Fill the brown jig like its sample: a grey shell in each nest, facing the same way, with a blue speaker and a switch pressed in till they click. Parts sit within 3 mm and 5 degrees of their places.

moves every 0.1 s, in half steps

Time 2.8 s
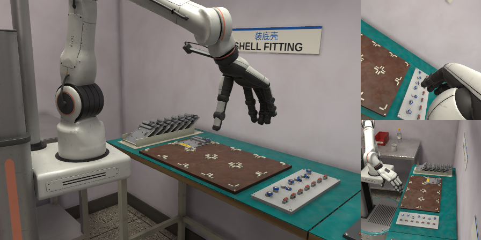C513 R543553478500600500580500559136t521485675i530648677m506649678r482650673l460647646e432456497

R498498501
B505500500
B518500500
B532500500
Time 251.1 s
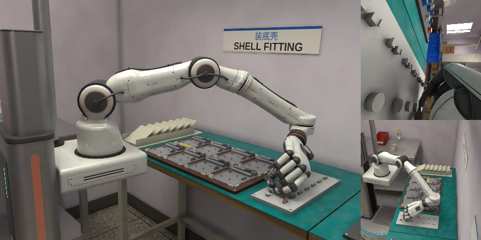C513 R575612487427565480521494402003t524547654i526581656m509562594r486559584l469557576e519522521

R508500501t500502499i500497499
R507500499t500503500i500497499m500501499
R506500501t500502500r500500499l500501499
R503502500t501503499
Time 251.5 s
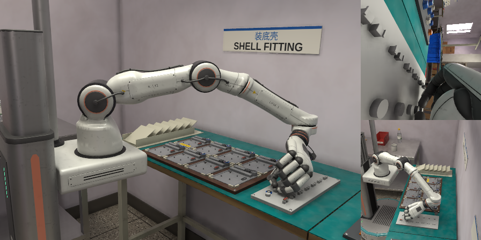C513 R577612488427565480521494402001t523548654i526577655m509563594r486559584l470558576e520525521

Rm500500498r499501498l500501498
Rt502504498i501498499m500500497r499501497
Rt502505498i501497498m500501497l500501498
Rm500501497r500501497
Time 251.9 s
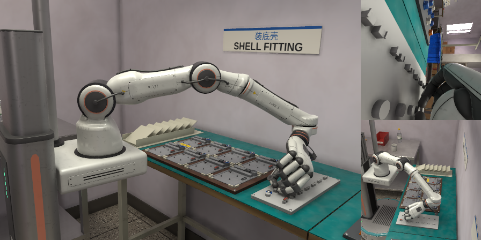C513 R577612488427565480521494402002t523548654i527578656m510564591r485560581l469559574e520526521

Rt501503499i500498499m500500499r500500499
R497498500t500501500i499500500m500499501r500500501l500499501
R497496500t500499500i500501500m500499502
Rt500498500i500502500
R499492498t500497500i500503500
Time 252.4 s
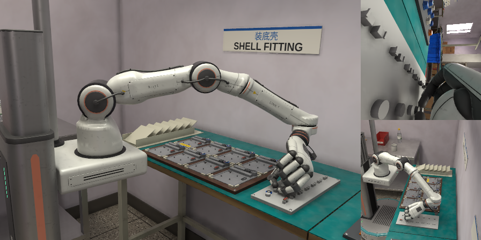C513 R577612488427565480521494402002t523547654i526579656m510563591r486560582l468558574e520525521

R497482500t500495500i499507500m500500503r500499502l501500502
R497476500502500496500t500491500i498513500m500499508
R494480499502500490500t500494500i498511501m499500509r501496506l502497505
R492486499503500482500t501498500i499507501m499500508r501496506l501497505
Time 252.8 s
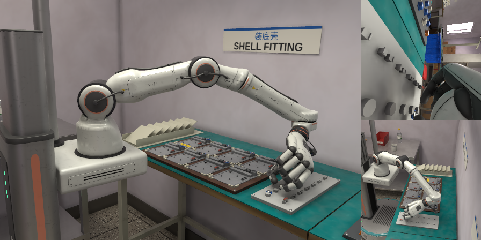C513 R577609488429568481521495402016t523539654i525591656m509562599r486558585l469557577e519520520

R490488500505502478500m499500506r500497505l500499503
R487488500507502474500m500500503r500500503l500500502
R487492500508500468500m500500503r500500503l501500502
R486492501508500465500
